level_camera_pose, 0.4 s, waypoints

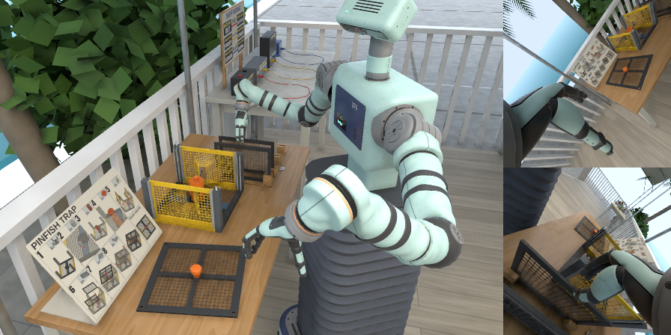R -52 769 1516, 0 100 0, -27 0 -96, 25, tips 13 20 105, 20 58 106, 5 59 105. L 35 503 522, 0 100 0, 85 0 -52, 81, tips 13 10 103, 18 -89 104, 3 -90 105. Base. Camera 972, -1 52 86, 100 2 0
R487692629500600500473500404025t500500500i500500500m500500500 L509626381500600500585500448081t500500500i500500500m500500500 B500500500

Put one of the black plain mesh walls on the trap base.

R487700629500600500473500404010t500507500i500489500m500492500
